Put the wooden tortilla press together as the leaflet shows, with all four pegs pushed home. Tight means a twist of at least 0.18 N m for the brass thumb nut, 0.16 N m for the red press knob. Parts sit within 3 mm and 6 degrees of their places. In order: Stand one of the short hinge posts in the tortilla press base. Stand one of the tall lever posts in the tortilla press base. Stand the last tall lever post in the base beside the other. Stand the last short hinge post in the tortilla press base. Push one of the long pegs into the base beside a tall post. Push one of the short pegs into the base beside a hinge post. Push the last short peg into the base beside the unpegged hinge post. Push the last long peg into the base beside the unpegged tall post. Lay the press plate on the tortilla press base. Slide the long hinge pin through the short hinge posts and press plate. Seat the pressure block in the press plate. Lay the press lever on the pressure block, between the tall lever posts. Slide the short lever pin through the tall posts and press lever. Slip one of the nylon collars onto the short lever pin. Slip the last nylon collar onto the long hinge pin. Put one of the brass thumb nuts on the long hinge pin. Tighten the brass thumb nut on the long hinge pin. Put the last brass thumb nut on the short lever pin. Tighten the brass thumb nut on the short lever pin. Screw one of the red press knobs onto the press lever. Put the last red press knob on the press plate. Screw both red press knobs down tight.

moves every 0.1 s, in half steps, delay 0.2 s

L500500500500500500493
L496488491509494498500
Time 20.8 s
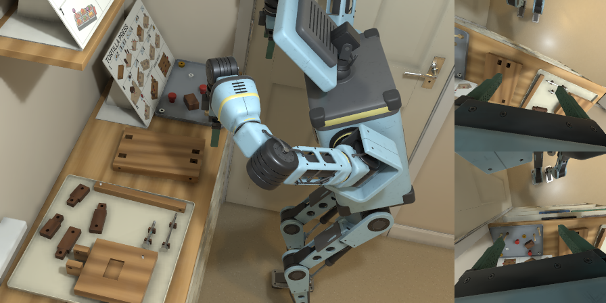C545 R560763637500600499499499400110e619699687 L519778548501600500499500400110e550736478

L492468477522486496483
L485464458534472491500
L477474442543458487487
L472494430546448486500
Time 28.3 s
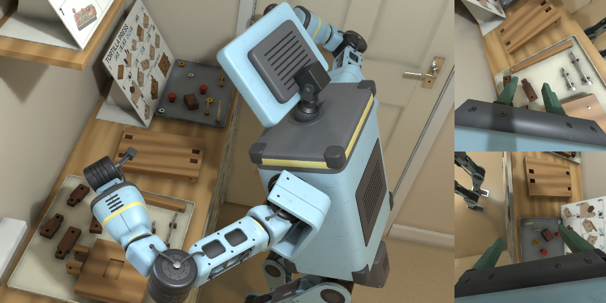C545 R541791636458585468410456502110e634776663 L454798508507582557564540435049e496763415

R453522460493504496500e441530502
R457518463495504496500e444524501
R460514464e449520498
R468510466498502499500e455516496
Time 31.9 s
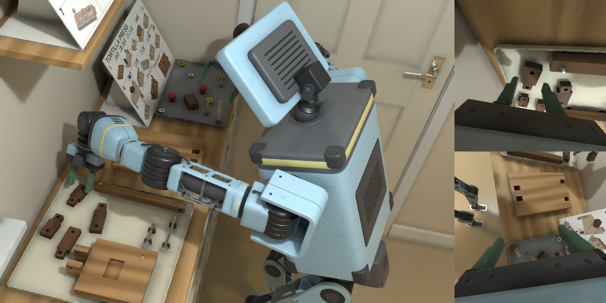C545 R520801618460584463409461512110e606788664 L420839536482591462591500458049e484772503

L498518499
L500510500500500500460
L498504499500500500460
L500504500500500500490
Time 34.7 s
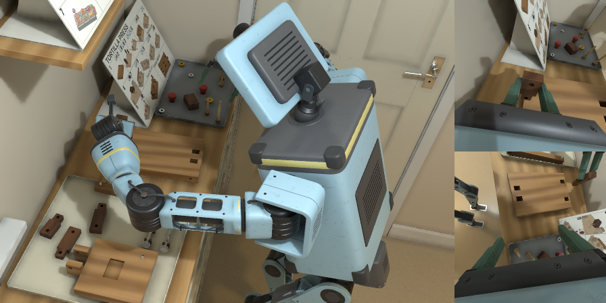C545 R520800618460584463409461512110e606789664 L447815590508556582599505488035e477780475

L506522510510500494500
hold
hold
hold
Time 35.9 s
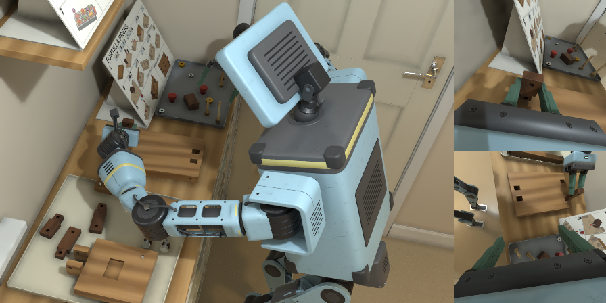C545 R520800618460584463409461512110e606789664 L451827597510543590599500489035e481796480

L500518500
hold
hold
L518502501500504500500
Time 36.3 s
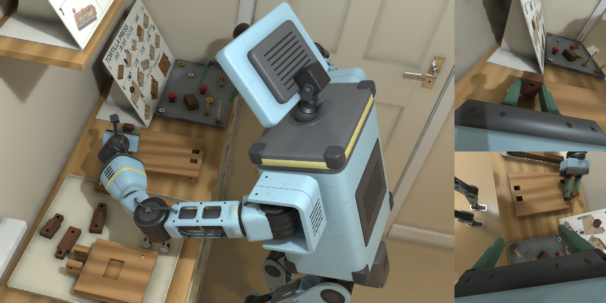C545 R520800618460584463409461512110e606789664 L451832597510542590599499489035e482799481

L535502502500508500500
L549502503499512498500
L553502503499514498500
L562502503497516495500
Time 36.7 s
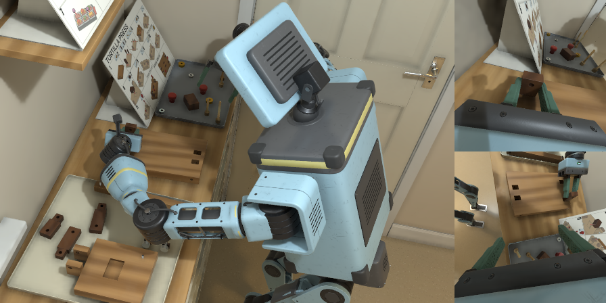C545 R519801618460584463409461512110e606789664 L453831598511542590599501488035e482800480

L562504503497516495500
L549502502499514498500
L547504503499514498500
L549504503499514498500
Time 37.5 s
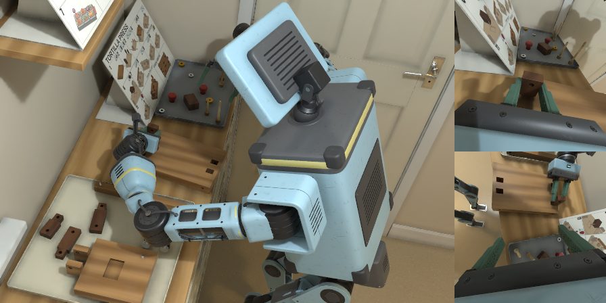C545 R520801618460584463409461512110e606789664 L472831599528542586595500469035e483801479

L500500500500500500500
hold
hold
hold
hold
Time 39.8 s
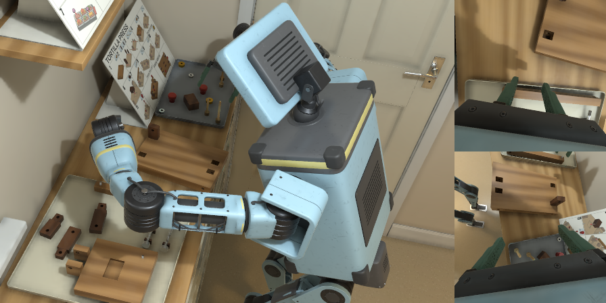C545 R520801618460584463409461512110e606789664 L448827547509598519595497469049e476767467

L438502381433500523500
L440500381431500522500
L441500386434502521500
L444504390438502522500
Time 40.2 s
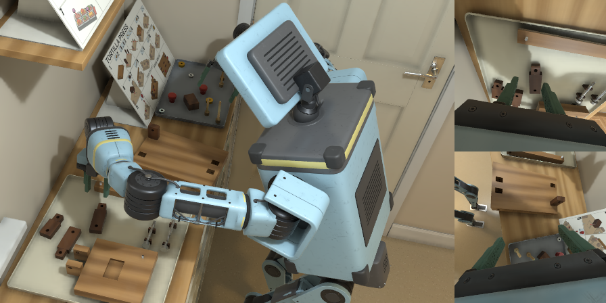C545 R520800618460584463409461512110e606789664 L434828520493595470596498471049e477761471

L457514417451500517500
L474524451470500510500
L488520478484502504500
Le501500511
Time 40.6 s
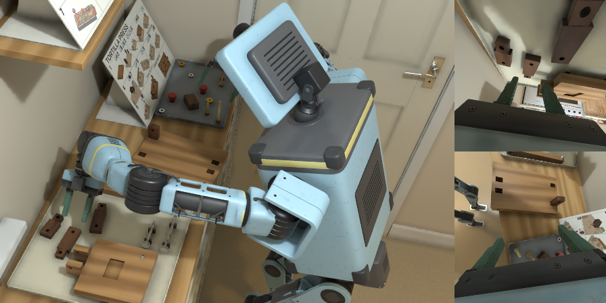C545 R520800618460584463409461512110e606789664 L423829498480572433596499471049e477763476

L500502500
hold
hold
hold
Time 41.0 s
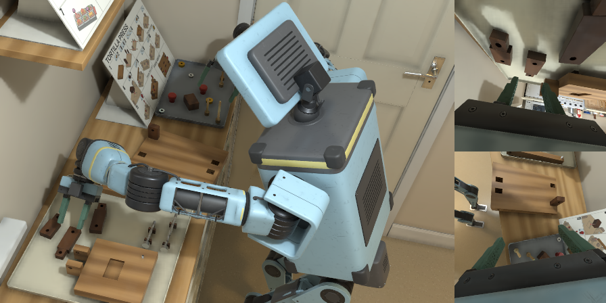C545 R520800618459584463409461512110e606788664 L421831495479567429596499471049e477765478

L500514494
L497530489499498502500
L498540487
L497542489502500501500
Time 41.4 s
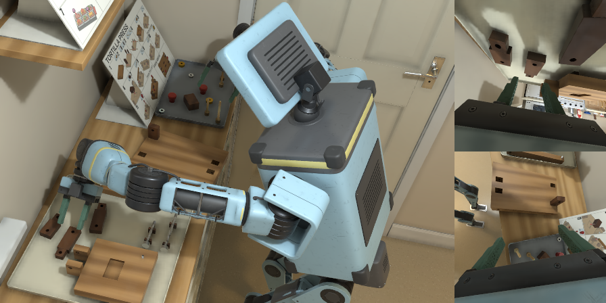C545 R520800618460584463409461512110e606789664 L421833495479567429596499470049e477765477

L500540494
L500530500500500500496
L499518502500500500500
L498508499500500500460
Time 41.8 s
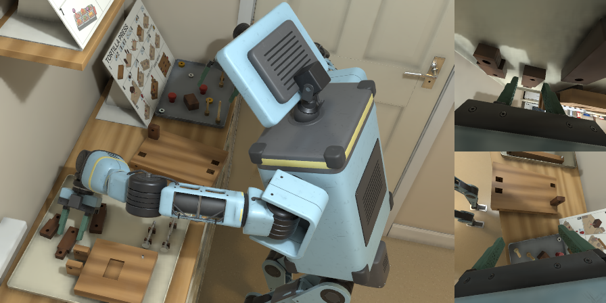C545 R520800618460584463409461512110e606789664 L421842492479567429596500471049e477771477

L499504498500500500460
L501504498500500500490
L501504498500500500490
L501504498500500500490
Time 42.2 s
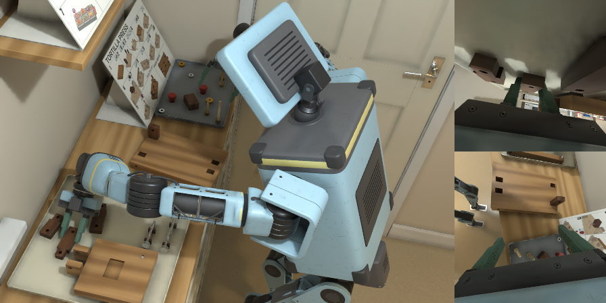C545 R520800618460584463409461512110e606788664 L421844492479567429596500471035e477772479

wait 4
L501478498
L504452499502500499500
L519430514509500498500
L543428531516500494500
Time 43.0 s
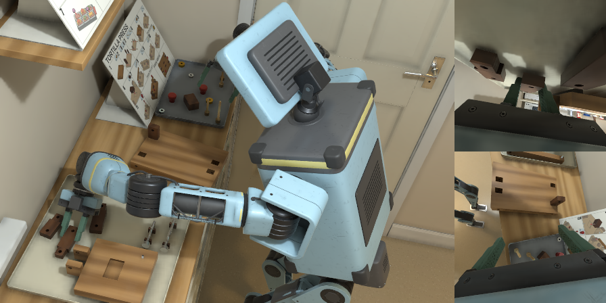C545 R520801618460584463409461512110e606789664 L421841492479567429596500471035e477771478

L569448551528500489500
L589472567535500487500
L598484573539500486500
L601484576542500485500
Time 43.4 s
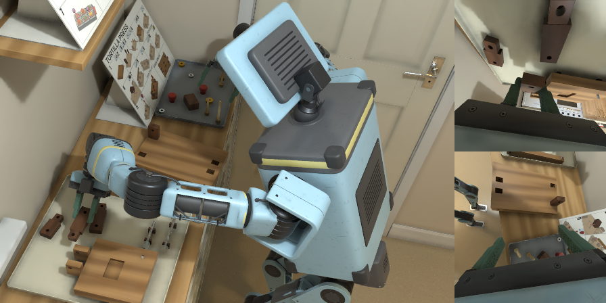C545 R520800618460584463409461512110e606789664 L432828501482579441596500471035e477760470

L602484579542500485500e504486470
L602484579540500484500
L600484578542500485500
L600484578542500485500
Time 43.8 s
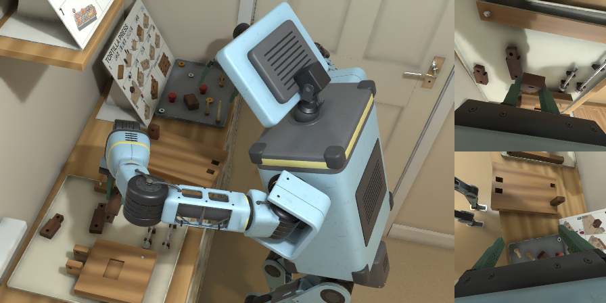C545 R520800618460584463409461512110e606789664 L454824517490594468595499470035e478756462

L600482578542500485500
L602480581542502485500e500506494
L602480581542502485500e499506496
L602478581542500485500e498512501
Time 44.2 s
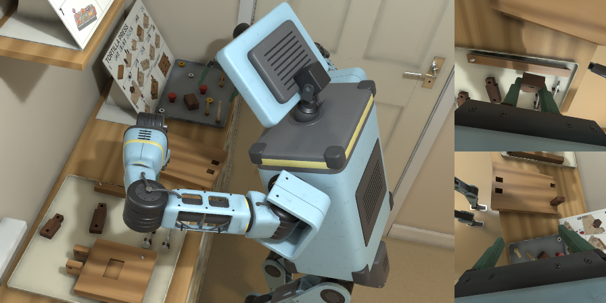C545 R520801618460584463409461512110e606789664 L476820534501600498595499469035e478757458

L602478579544500485500e498514508
L602478579544502485500
L600476578543502487500
L600478578541502487500
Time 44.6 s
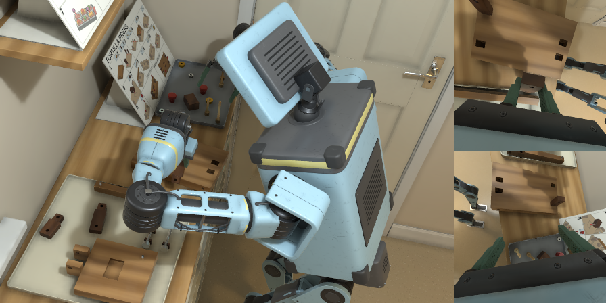C545 R520800618460584463409461512110e606789664 L498815552511595529595499468035e477759459

L595484577541500487500
L587496568537500488500e497532541
L562516547526502491500e498534530
L533530524514502496500e499534518
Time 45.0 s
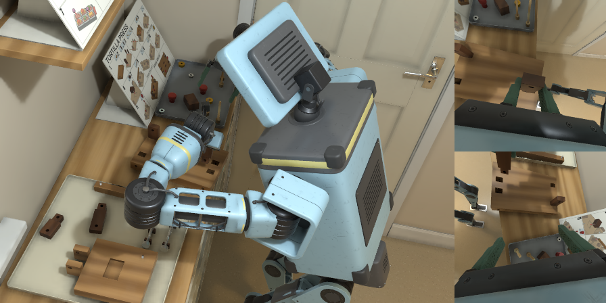C545 R520801618460584463409461512110e606788664 L519811568519581556595500468035e476764466

L512522508507500498500
L504508501
hold
hold
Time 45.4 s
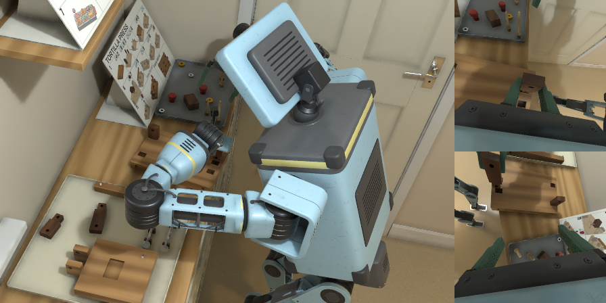C545 R520800618460584463409461512110e606789664 L526815573522574563594500467035e476770470

L497512503
L496524505498502499500
L497528503
L497528503
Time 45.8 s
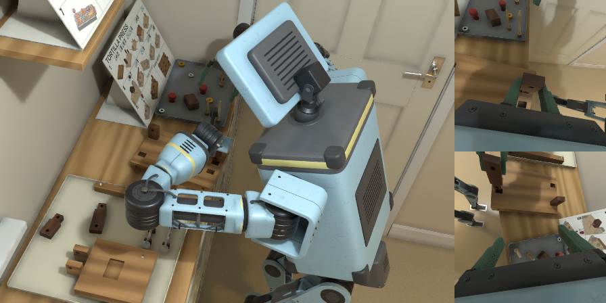C545 R520800618460584463409461512110e606789664 L525817573522574563594500467035e476771470

L498528501
L500528500
L500526500
L500526500
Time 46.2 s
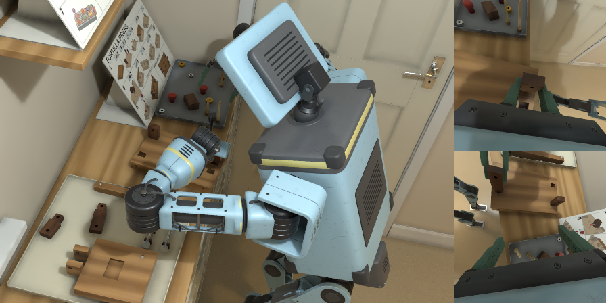C545 R520801618460584463409461512110e606789664 L525823574523575562594500466035e476775471

L500516500
hold
hold
L509502511500494500500e501498517
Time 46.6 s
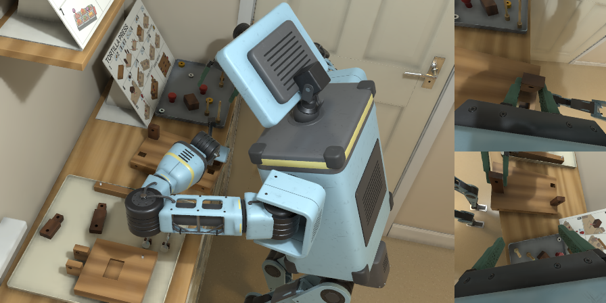C545 R520800618460584463409461512110e606789664 L525827574523575563594500466035e477779471

L516502523500488500500
L524502532502486499500
L526502534501486498500
L528502533501486498500
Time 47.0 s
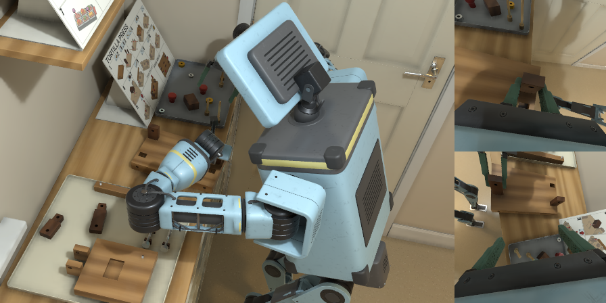C545 R520800618460584463409461512110e606788664 L527827576518575564596500472035e477778474

L527502530501488498500
hold
L507502504499504498500
L504502499
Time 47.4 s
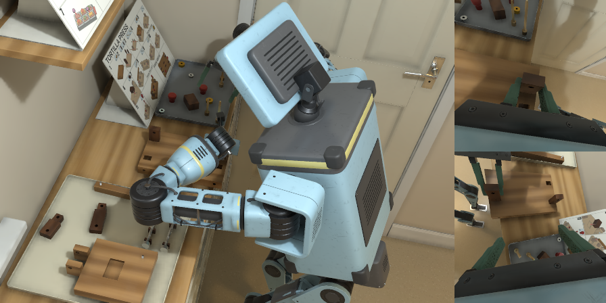C545 R520801618460584463409461512110e606788664 L531827582511575565599501483035e478783483

hold
hold
L500500500500500500500
hold
hold
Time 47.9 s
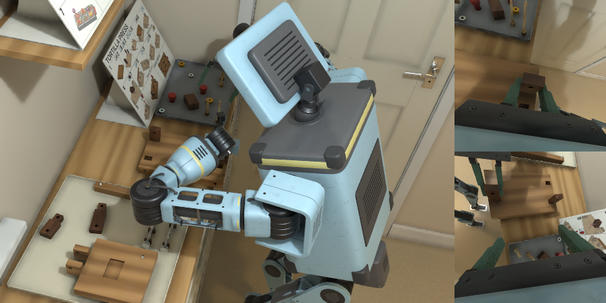C545 R520800618460584463409461512110e606788664 L531827582512574566598500482035e478783483

hold
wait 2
L500500500498502499508
hold
L502498501500500500514
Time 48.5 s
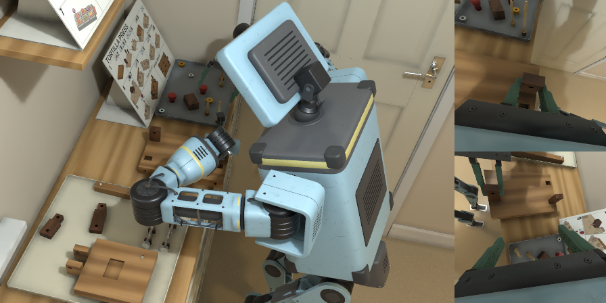C545 R520800618460584463409461512110e606788664 L531827582512574566598500482035e478783483

L503492497500502500500
L501476488
L494448477
L477440462
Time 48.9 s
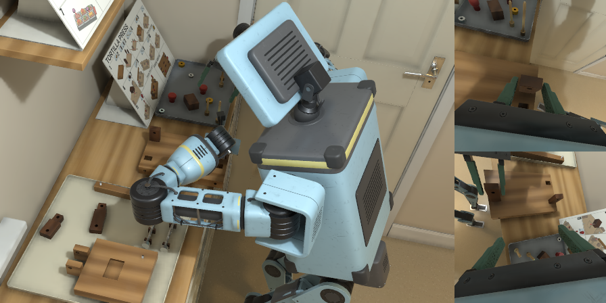C545 R520801618460584463409461512110e606788664 L531825581513575565598500481049e478782483

L449462446498498499500e491460423
L424486437
L413502432498498499500
L409510433498498499500
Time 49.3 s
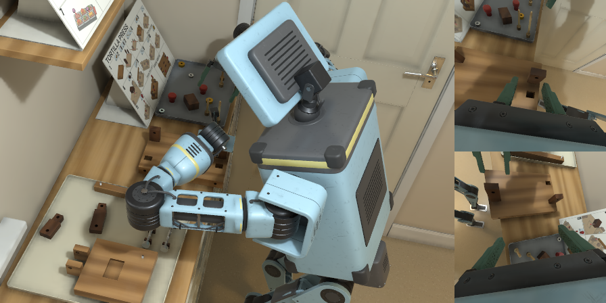C545 R520800618459584463409461512110e606788664 L523816572512575565598500482049e476774472

L409514433498496499500e520494402
L409514433498496499500
L409512433498498501500
L409514433496498501500
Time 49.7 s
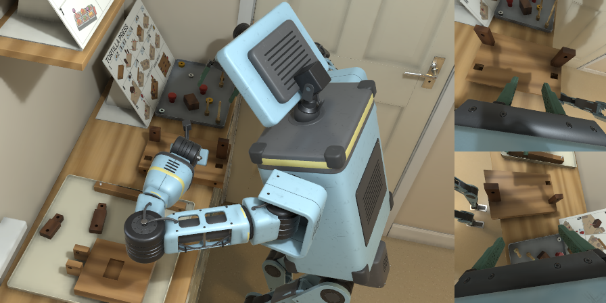C545 R520800618459584463409461512110e606788664 L503818556511576564599499484049e479773448

L408512435498496499500
L408514435498496499500
L409514433
L409512433498498501500e521498464
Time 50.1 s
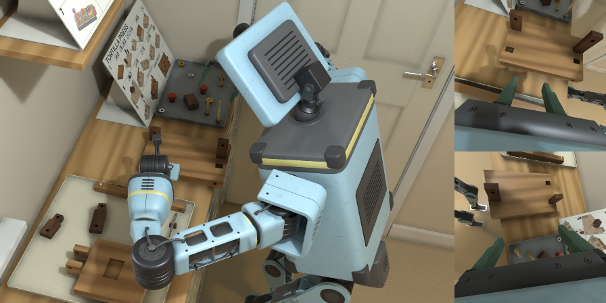C545 R520801618460584463409461512110e607788664 L482821542509577564599499486049e485774431

L409512433498496501500e516494473
L407512432498496501500
L409514433498496501500
L410516435498496501500
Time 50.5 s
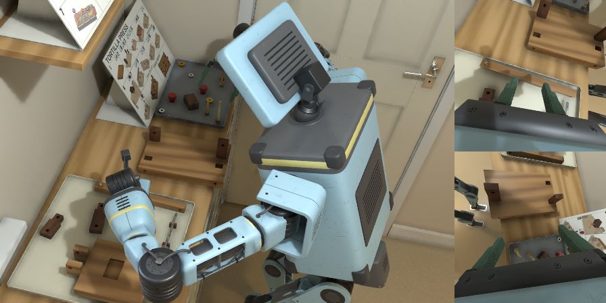C545 R520801618460584463409461512110e606789664 L462824526508578562599499489049e490774423

L416518439
L427524448498498499500
L452530465
L476530481
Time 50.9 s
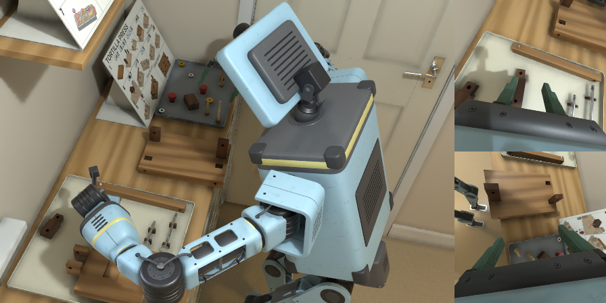C545 R520800618460584463409461512110e606789664 L442828512506579562600499491049e491776421

L491516493499498502500
hold
L500500500
hold
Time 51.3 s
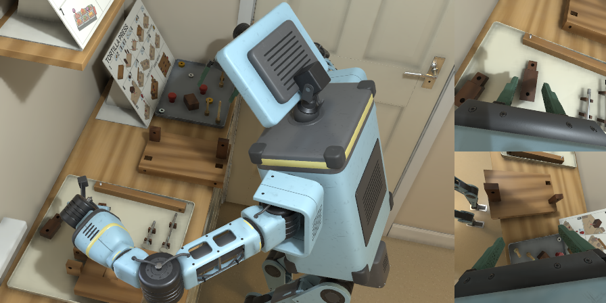C545 R520800618460584463409461512110e606789664 L437832509505579561600499492049e490778423

L500504500
L501516502500498500500
L503530505
L503538503500498500500
L502538501500496500500
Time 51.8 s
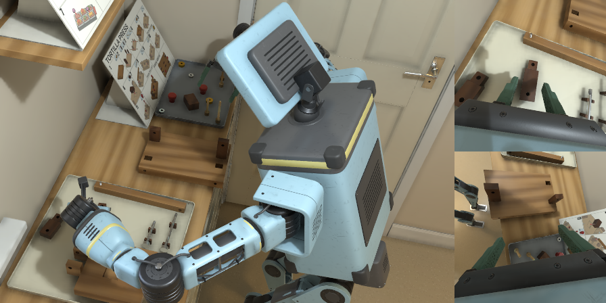C545 R520800618460584463409461512110e606789664 L437834509505579561600500493049e490779423

L501532498
L501524498500500500496
L500514500
L499506502500500500460
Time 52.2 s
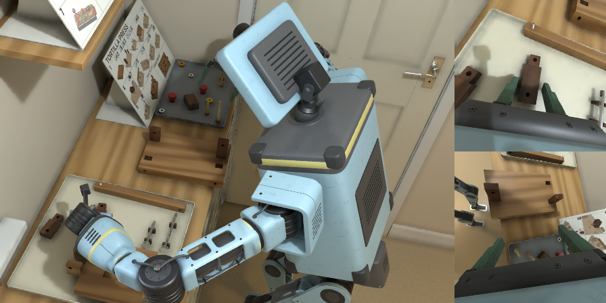C545 R520801618460584463409461512110e606789664 L438842509504579561600500494049e491782423

L501502502500500500460
L501502502500500500490
L499502502500500500490
L500502500500500500490
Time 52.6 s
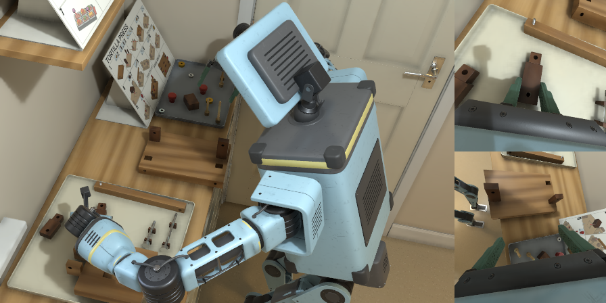C545 R520800618460584463409461512110e606789664 L438843509504579561600500494035e490782423

hold
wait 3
L500478500
L503452503499502502500e502474492
L516430511501512511500
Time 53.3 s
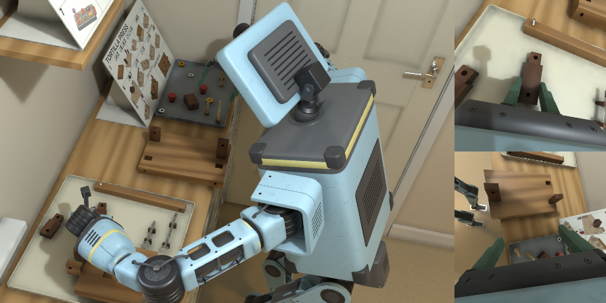C545 R520801618460584463409461512110e606789664 L438843509504579561600500494035e490782424

L533426522503526519500
L549444533504540528500
L559468542507548535500
L562482545509552540500
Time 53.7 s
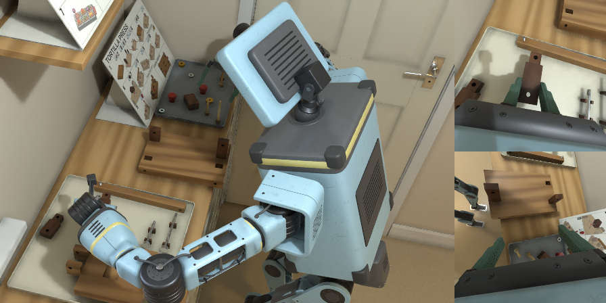C545 R520801618460584463409461512110e606788664 L442830512504579562598508484035e491777421

L563484543509552540500
L563486541507550540500
L563486543507550540500
L563486543509548540500e497498503
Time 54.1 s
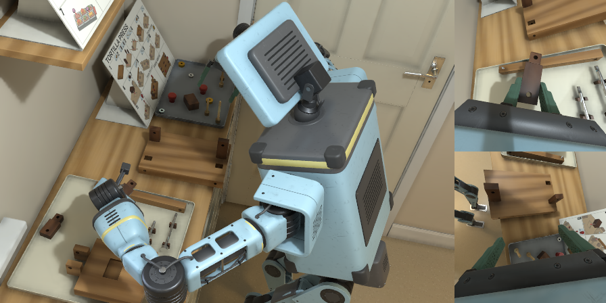C545 R520801618460584463409461512110e606788664 L455825521505576565579536451035e492777420

L563486543509548540500e494496507
L563484541509548542500e492498512
L563486543509548542500
L563486543509548542500
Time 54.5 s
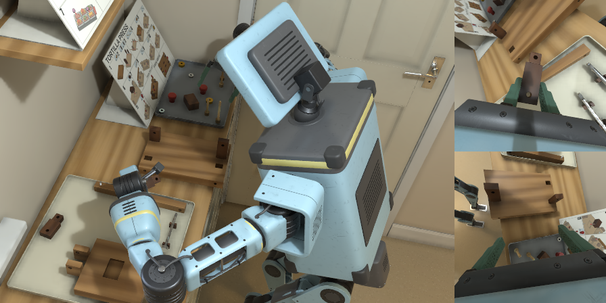C545 R520801618460584463409461512110e606789664 L469821531506574567541560431035e492777421

L563488543509548542500
L563484543509546542500
L563484541511546543500
L563484543510546544500e480496534
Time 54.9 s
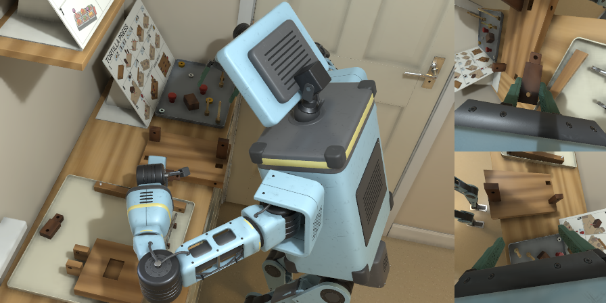C545 R520801618460584463409461512110e606788664 L483818540508571570492570429035e489778425

L563486543510546544500e478494542
L563486543510544544500
L563486543510544544500
L561484542510544546500
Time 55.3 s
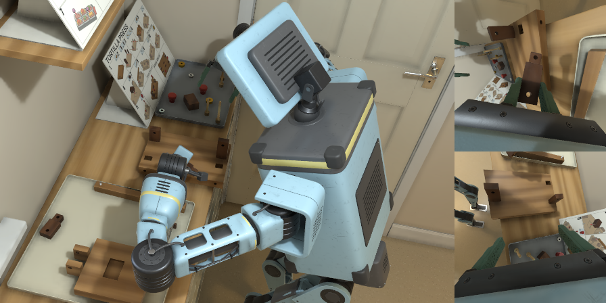C545 R520801618460584463409461512110e606789664 L497815549509568572445564446035e485777433

L561486540512544547500
L563488541512542547500
L563488543512542547500e482488570
L563494543512542547500
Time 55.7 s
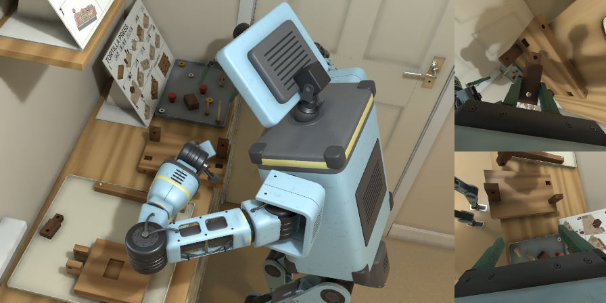C545 R520800618460584463409461512110e606789664 L511812559511565575412542476035e480777445

L559506540510540544500
L542520528508528531500
L523530515505514518500
L509522505502506507500
